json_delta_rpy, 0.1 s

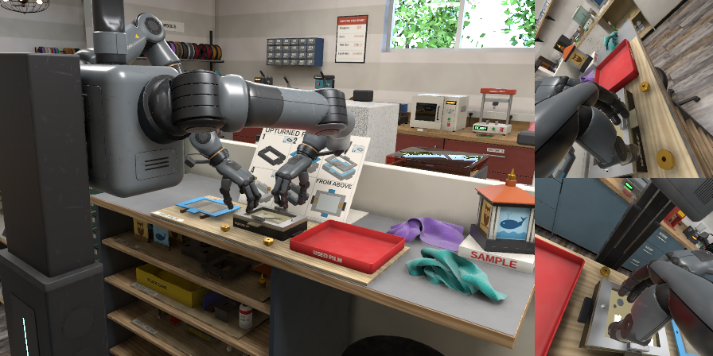R 527 -124 101, -2 0 -100, -96 27 2, 43, tips 17 17 123, 26 76 125, 6 77 124, -13 41 66. L 421 -19 89, 17 2 -99, -29 96 -3, 43, tips 17 -17 123, 26 -76 124, 6 -76 124, -13 -40 67. Base. Camera -472 -839 473, 75 61 -24, 63 -77 2

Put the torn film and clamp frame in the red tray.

{"right": {"position": {"x": 6.7, "y": 6.3, "z": -2.0}, "rotation": {"roll": -0.2, "pitch": -0.3, "yaw": -9.0}}, "left": {"position": {"x": 3.9, "y": -5.6, "z": 0.9}, "rotation": {"roll": 0.3, "pitch": -1.8, "yaw": -0.8}, "grip": 0.44}}
